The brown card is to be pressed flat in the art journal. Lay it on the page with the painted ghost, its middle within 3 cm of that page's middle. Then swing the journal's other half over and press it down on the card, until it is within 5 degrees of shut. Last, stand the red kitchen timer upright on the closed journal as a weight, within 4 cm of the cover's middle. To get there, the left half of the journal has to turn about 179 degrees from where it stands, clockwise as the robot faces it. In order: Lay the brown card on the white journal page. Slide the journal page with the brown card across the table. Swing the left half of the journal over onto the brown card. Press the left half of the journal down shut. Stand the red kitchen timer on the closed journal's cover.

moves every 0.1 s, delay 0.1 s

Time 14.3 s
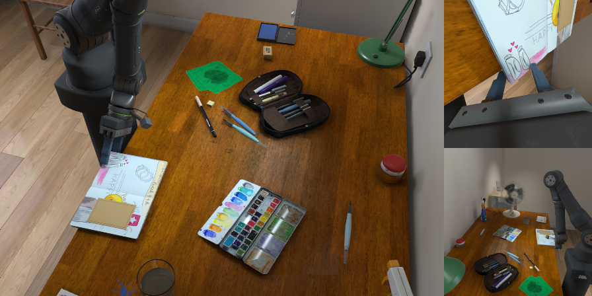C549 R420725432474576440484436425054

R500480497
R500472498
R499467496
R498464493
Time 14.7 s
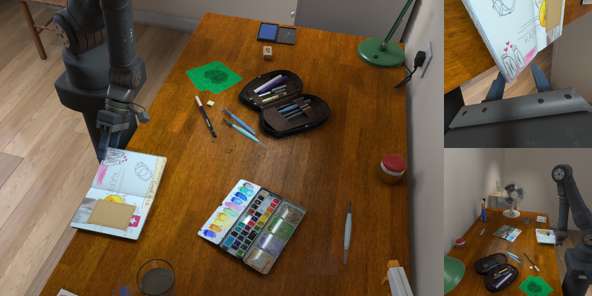C549 R420716431475576440484436425054

R498466489
R498471488
R499482492
hold
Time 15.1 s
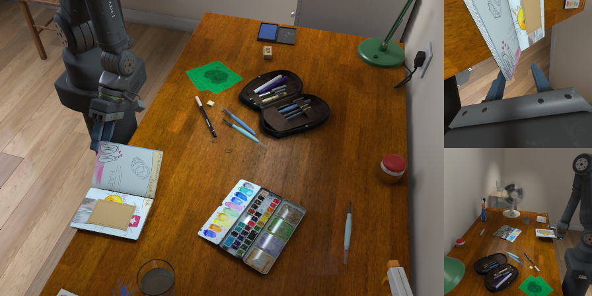C549 R419703427475576440484436425054

hold
R500500500500500500460
R500500500500500500460
R500500500500500500460
R500500500500500500460
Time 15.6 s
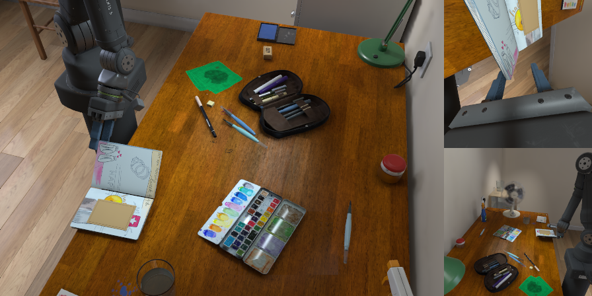C549 R419703427475576440484436425051

R500500499500500500477
hold
hold
hold
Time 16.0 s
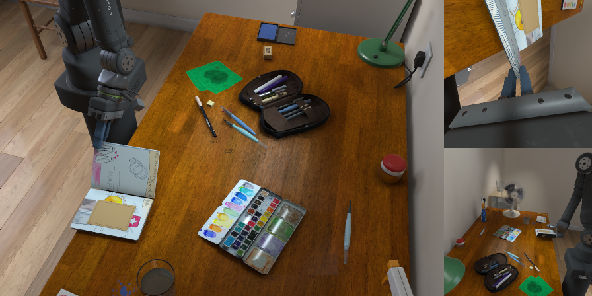C549 R419703427475576440484436425010

hold
hold
R503500502
R508499505
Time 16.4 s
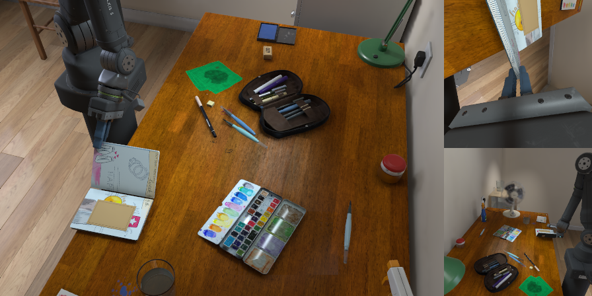C549 R419702427474575440485435425009

R516499507501500499504
R523499510
R530500513
R534500515
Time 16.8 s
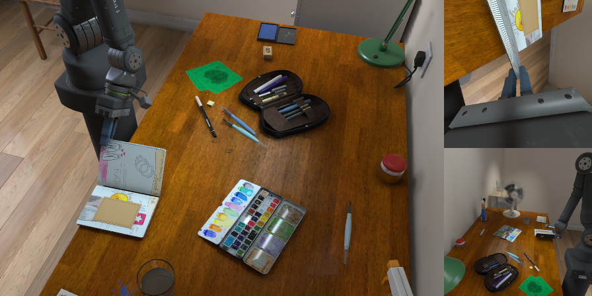C549 R424702429474576440484436425010

R537500515
R539500516
R541500518
R541500518
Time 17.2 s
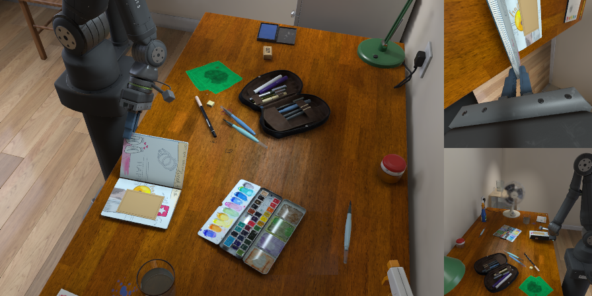C549 R439702436474576440484436425010

R538500516
R536500515
R531500514
R526500511
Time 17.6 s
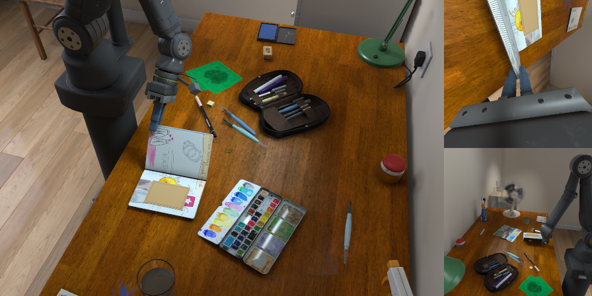C549 R455702443474576440484436425010

R520501508
R513502505500500499526
R506502503
hold
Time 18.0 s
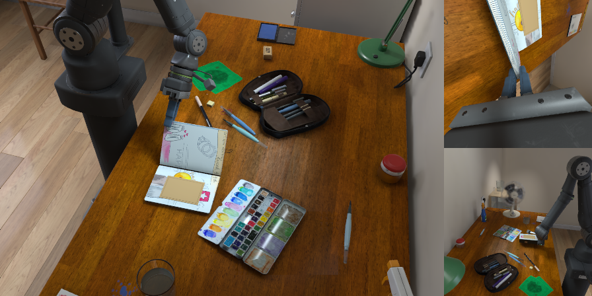C549 R464702447474576440484435426010

hold
hold
hold
R500499498502499500500
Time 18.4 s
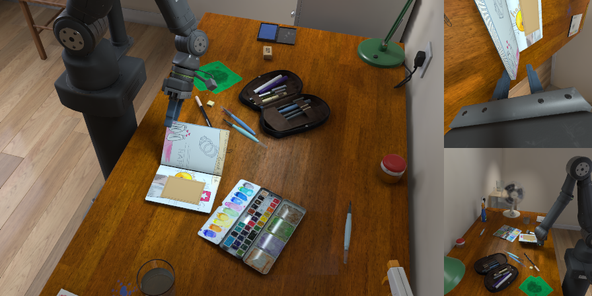C549 R464703447474576440483436425036

R497495488508499499500
R495489477515499497500
R493487472519500496500
R494488472520500495500
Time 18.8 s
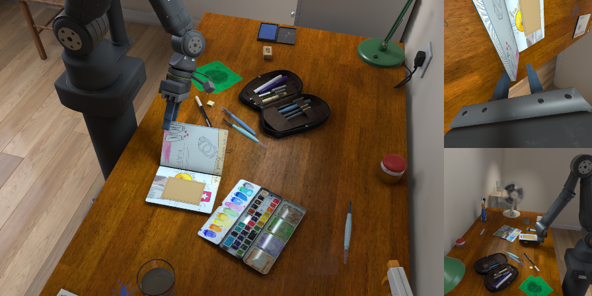C549 R463701443476583449483445418036

R494492471519500495500
R493494470519500496500
R494498469519499496500
R494502468520499496500
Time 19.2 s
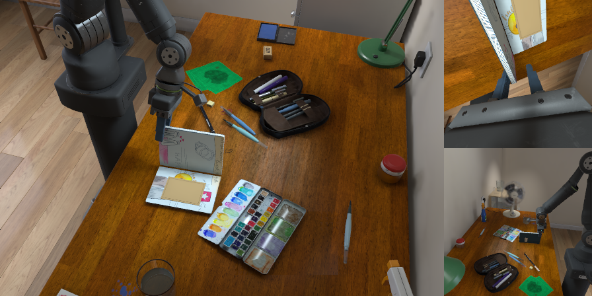C549 R460697431482595474480471406036

R494506469520499495500
R494509470520500495500
R494513471520500496500
R494516474519500496500
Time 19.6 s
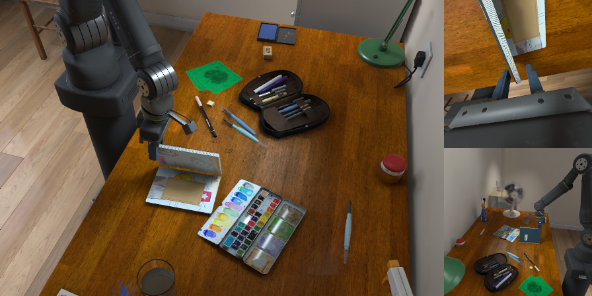C549 R458699418489599503479501402036

R495520476519500496500
R495521479519500496500
R496523481520500496500
R497521485519500496500
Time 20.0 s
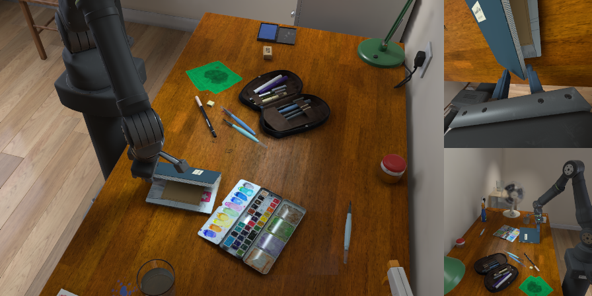C549 R456706407494595531480529406036

R498520488519500495500
R499516491518500496500
R499512492512500497500
R499507492505500499500
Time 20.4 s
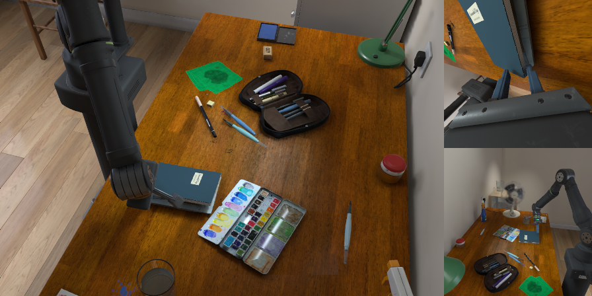C549 R455714402499583556483555418036

R498503488501500500500
R497499483
R498490487
R503483497499500500500
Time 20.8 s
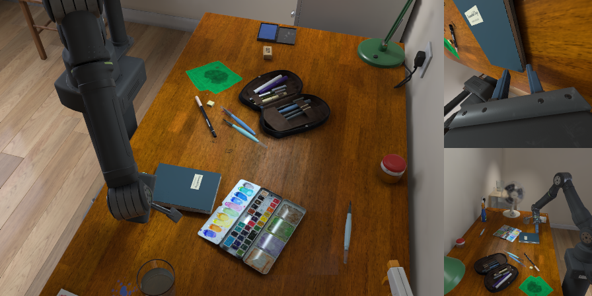C549 R454716397500580560483559421036

R516486510493501499500
R529496520488502498500
R537501528485503498500
R540503529484503498500
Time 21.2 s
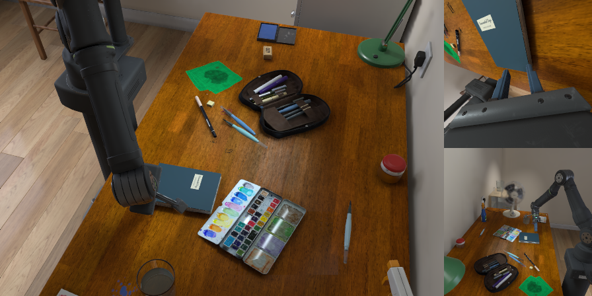C549 R460711400502585553483552416036

R536503527485502498500
R530505523487502498500
R519509514492502499500
R509511507
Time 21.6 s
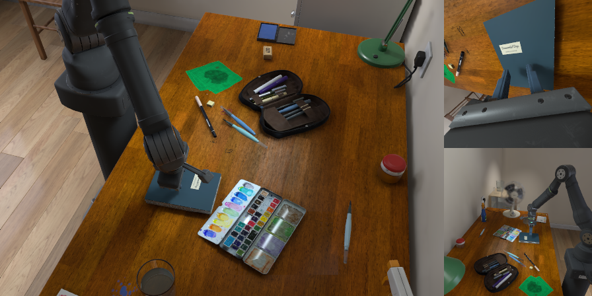C549 R475713411506594533481534408036

R503511502499500500500
R501508501
hold
R500503500
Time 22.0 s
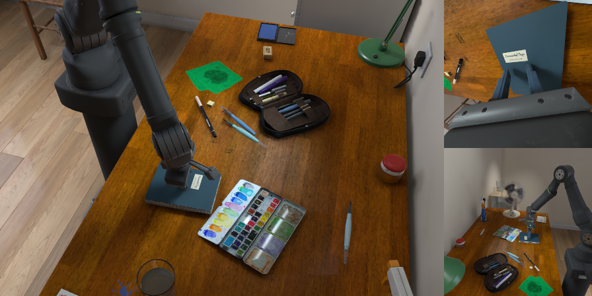C549 R477717413506595530481530407035

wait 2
R502498500501500500540
R506492501501500500540
R513483501500500499540
R521477502499500498540
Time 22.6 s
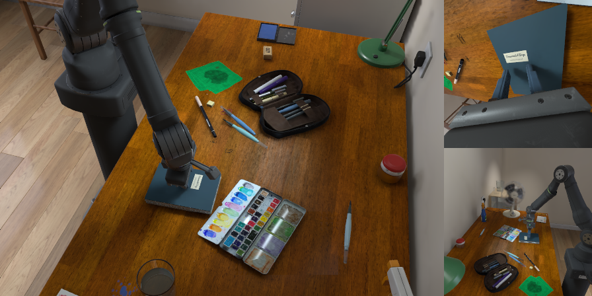C549 R478716413506595530481531407036

R534479503499500498540
R545485503498500497535
R552492504497500497500
R555497504496500496500
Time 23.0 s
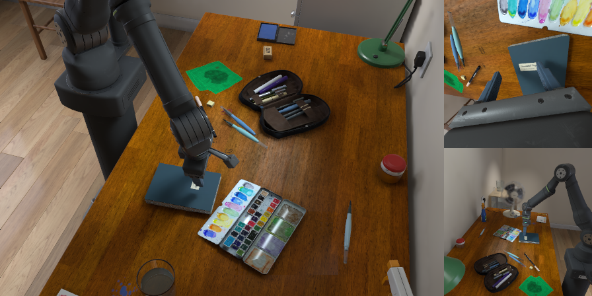C549 R491708414509596528481530406076

R557500504496499495500
R554500503496499493500
R555500503495500493500
R555501504494500493500
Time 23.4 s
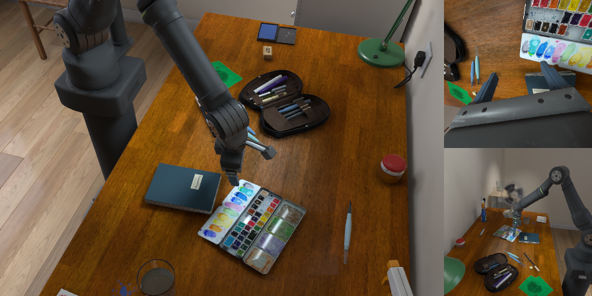C549 R514707416515596523484525405091

R556500504494500492500
R557500503494500492500
R556500503494500492500
R555500503494499492500
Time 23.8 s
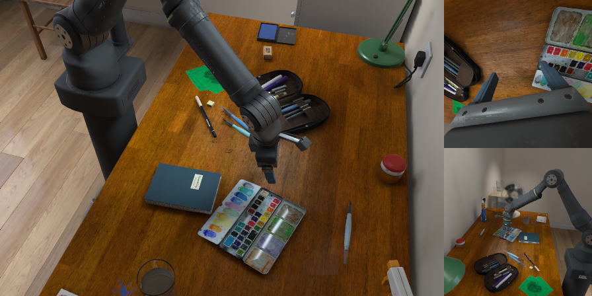C549 R538707418524596515486519403091

R556499503494499492500
R556500503494500492500
R556500503494500492500
R555500503494500493500
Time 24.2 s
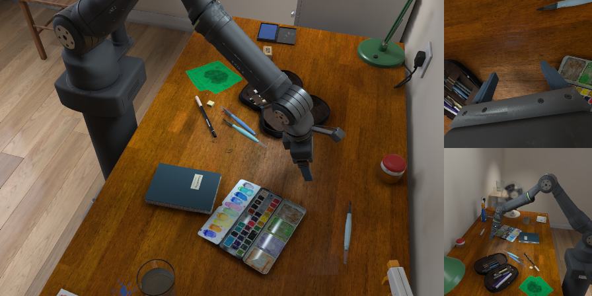C549 R561707420534594508489512401091

R555500503494500493500
R556500503494500493500
R554500503495500494500
R553500503496500495500
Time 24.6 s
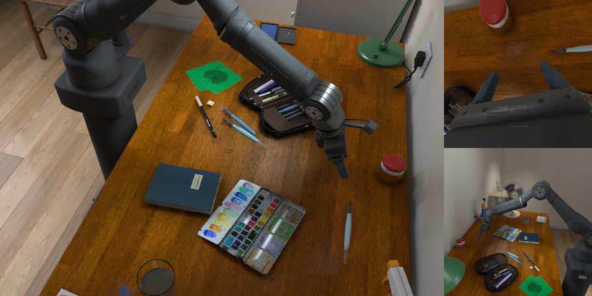C549 R584706421543590500490505401091

R548500503497500496500
R539500502497499496500
R527501501498500497500
R517501500498500498500
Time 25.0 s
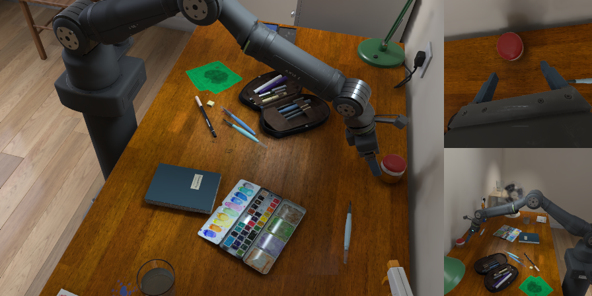C549 R604706423548588497491501400091

R508500500
hold
R500500500
hold
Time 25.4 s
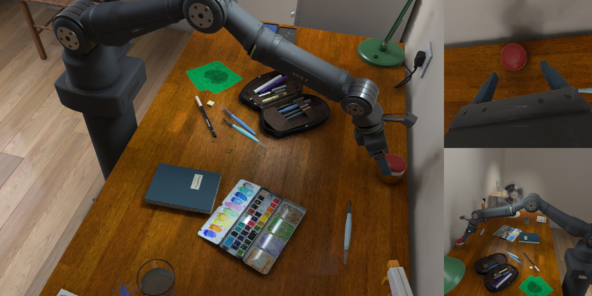C549 R608706423549587495491500400091

R501501500
R503505500
R505510500
R510517501
R515523501
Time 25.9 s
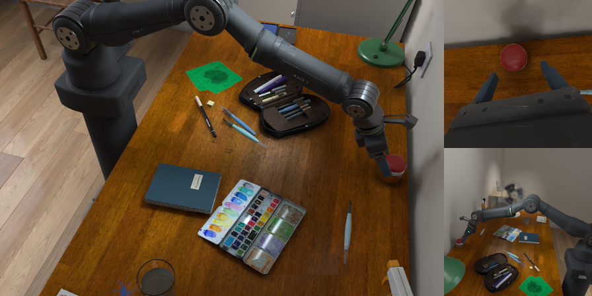C549 R609708423549587495491500400091

R517528501
R516526500
R513520501
R509513501500500499500
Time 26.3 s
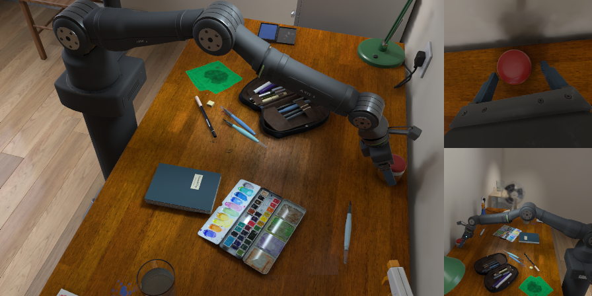C549 R616719424549587495491500400091

R504506501
hold
hold
R500500500500500500466
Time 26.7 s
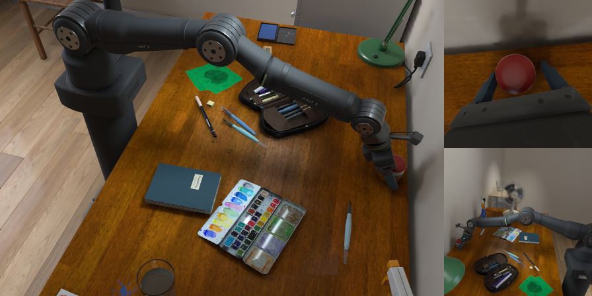C549 R618722424550587495491500400091

hold
hold
hold
hold
hold
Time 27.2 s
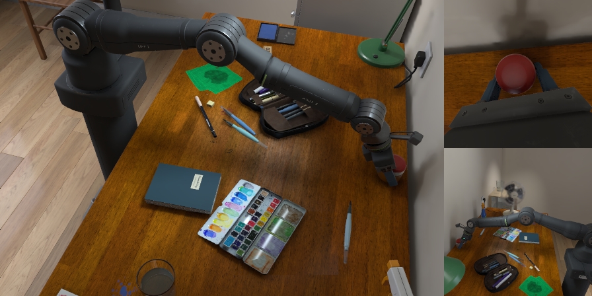C549 R618722424550587495491500400061

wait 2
R500494500
R500487500
R496475499
R488467498
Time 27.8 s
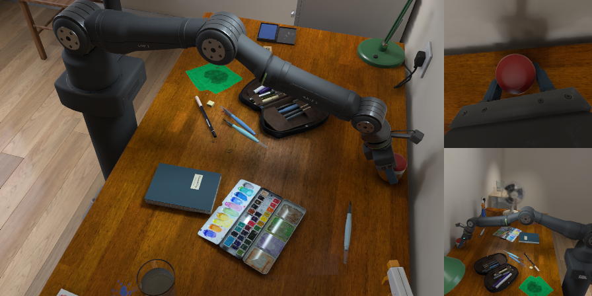C549 R618720424550587495491500400061

R471468496
R455480496
R445490495
R443496494
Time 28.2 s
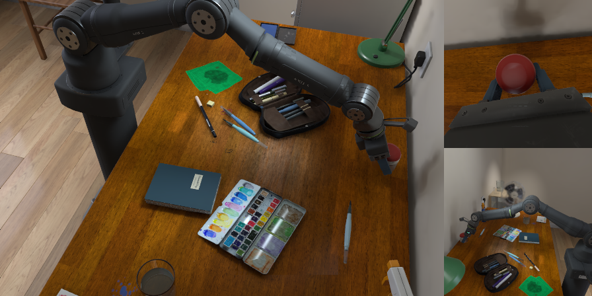C549 R607709423550586495491500400061

R443499494
R442499494
R442499494
R443500494
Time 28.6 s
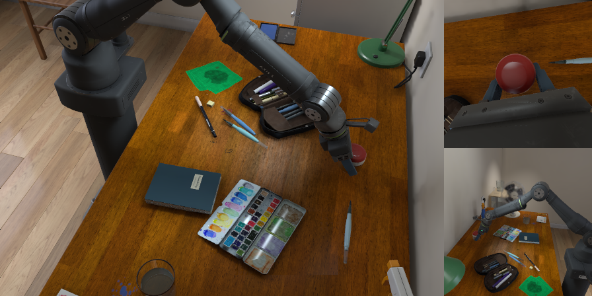C549 R584708420550586495491500400061

R444500494
R444499494
R443499494
R442500494
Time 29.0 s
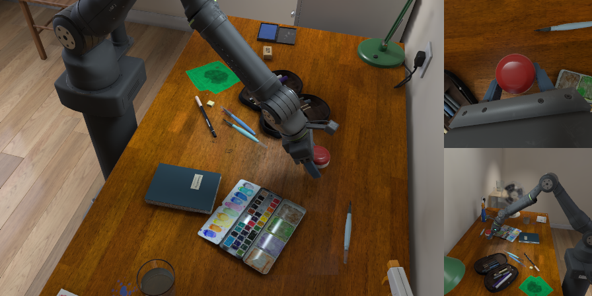C549 R560708418550586495491500400061

R444500494
R442499494
R443499494
R444500494
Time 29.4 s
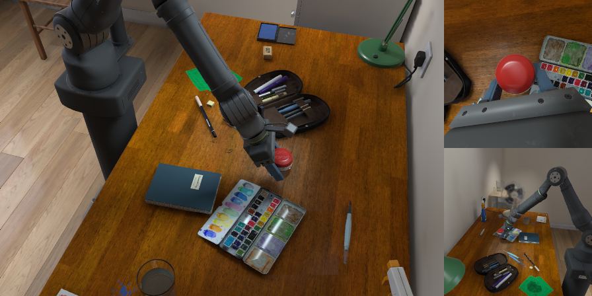C549 R536708415550586495491500400061

R444500494
R443499494
R442499494
R442500494
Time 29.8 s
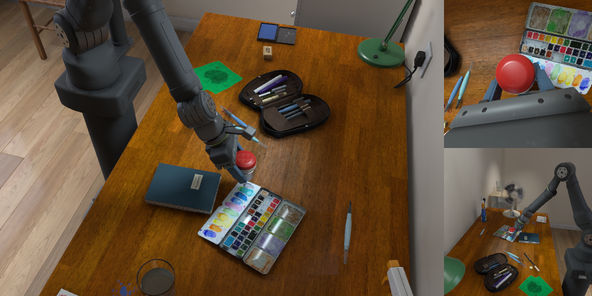C549 R513707412550586495491500400061

R443500494
R444501494
R450504495
R459510495
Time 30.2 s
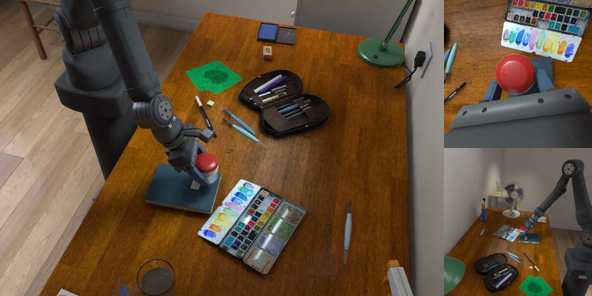C549 R489707410550586495491500400061

R474516497
R488520499
R495517499
R498511499
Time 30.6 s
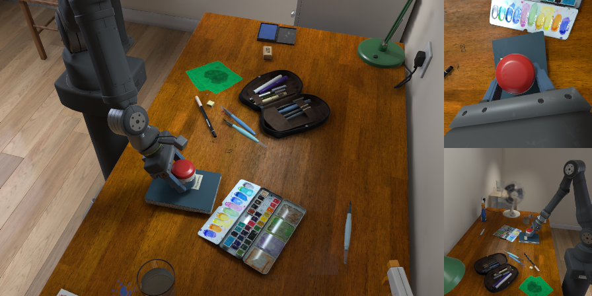C549 R477713408550587495491500400061

hold
R501501500
hold
hold
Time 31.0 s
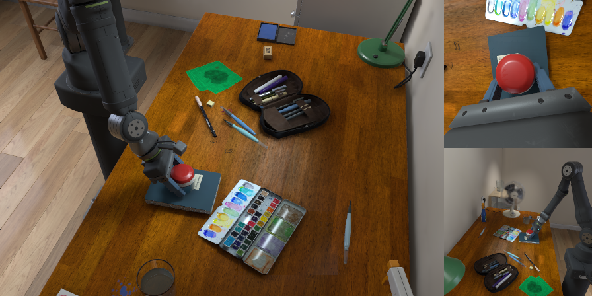C549 R476716408550587495491500400061

R500500500500500500525
hold
hold
hold
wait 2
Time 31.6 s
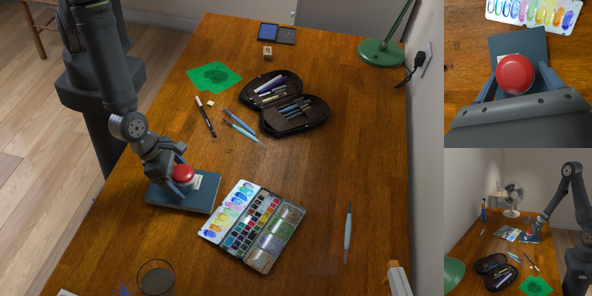C549 R476716408550587495491500400086

R499499500
R498497500
R496493501
R492485501
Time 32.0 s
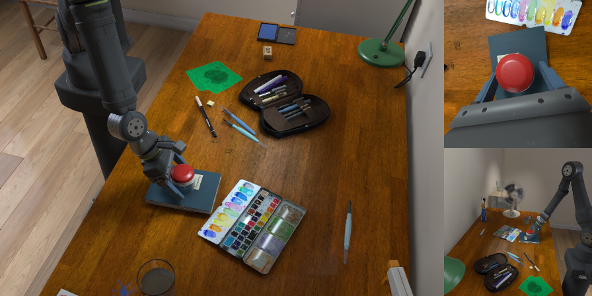C549 R476715408550587495491500400086

R488478501
R484472502
R484467502
R487467501
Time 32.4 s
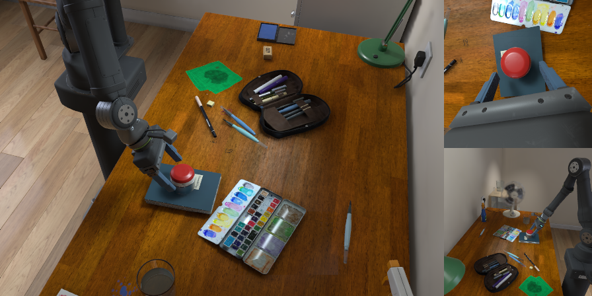C549 R470706409550587495491500400086

R492472501
R497481500
R500488500
R500494500
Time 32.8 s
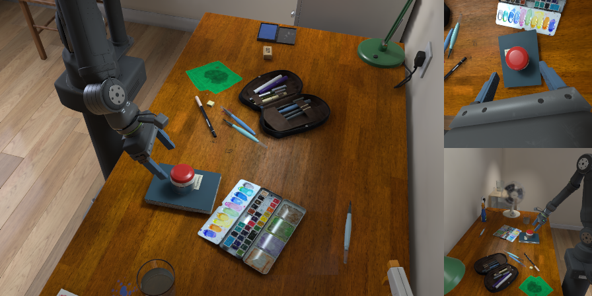C549 R468696409550587495491500400086

R500498500
hold
hold
hold
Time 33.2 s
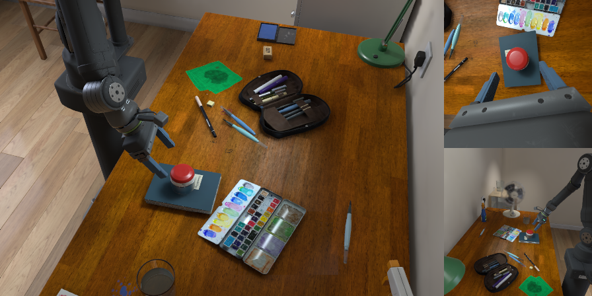C549 R468694409550587495491500400086

hold
hold
hold
hold
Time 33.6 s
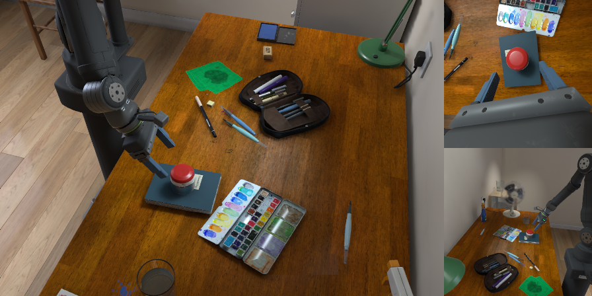C549 R468694409550587495491500400086

hold
hold
hold
hold
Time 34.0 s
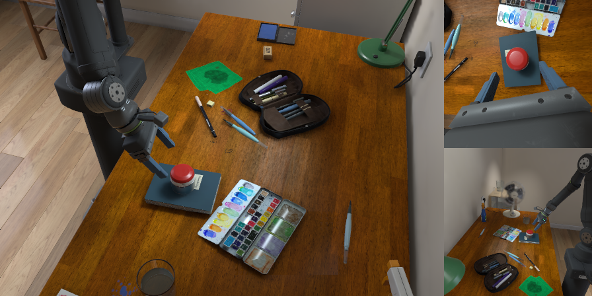C549 R468694409550587495491500400086

done
